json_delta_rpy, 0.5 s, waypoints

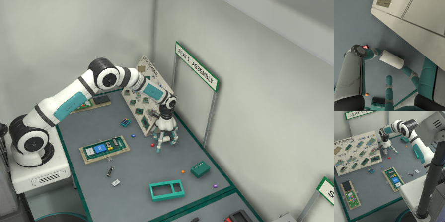R 688 59 31, -1 -6 -100, 88 -48 2, 73, tips 0 -45 146, 113 -36 129, 26 36 146, -26 36 146, -108 -35 134. Base. Camera 85 -924 1182, 40 66 -64, 88 -47 7

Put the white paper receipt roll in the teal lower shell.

{"arm": {"position": {"x": -0.4, "y": 0.1, "z": -2.8}, "grip": 0.38, "thumb": {"thumb_x": 0.0, "thumb_y": 7.8, "thumb_z": 0.0}, "index": {"index_x": 0.5, "index_y": 0.1, "index_z": -0.5}, "middle": {"middle_x": -5.1, "middle_y": -6.6, "middle_z": 0.0}, "ring": {"ring_x": 5.1, "ring_y": -6.7, "ring_z": 0.0}, "little": {"little_x": -4.4, "little_y": -1.5, "little_z": -4.6}}, "base": {"forward": -0.2, "left": 0.1, "turn_left": 0.0}}
